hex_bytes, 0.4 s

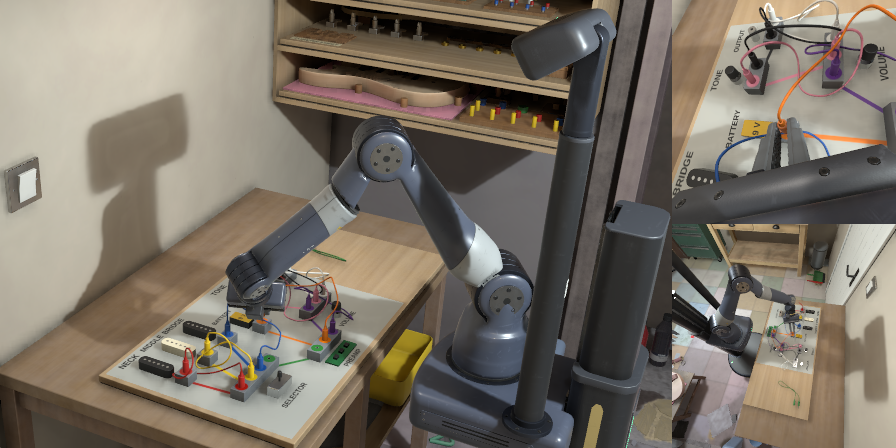R -103 959 1607, 6 72 69, 100 0 -9, 11. Base. Camera 1035, 2 43 90, 100 -5 0

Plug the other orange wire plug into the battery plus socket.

7D3800833800800800FFF800800800
